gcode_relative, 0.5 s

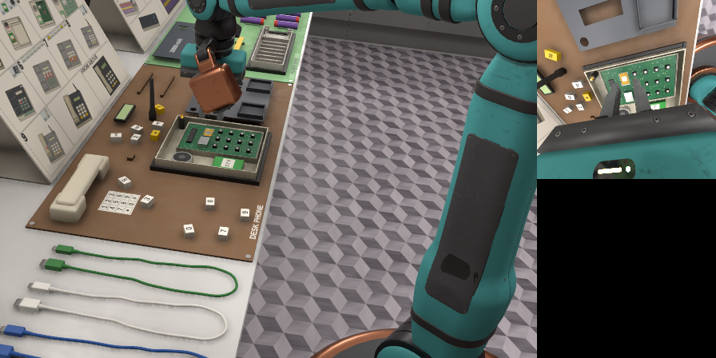R 574 -158 59, 0 0 -100, -94 -33 0, 23. Camera 49 745 635, 33 -75 -57, -89 -45 8

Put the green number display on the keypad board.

G91 G1 X102.1 Y11.5 Z47.8 A0.0 B0.0 C0.0 S40.6
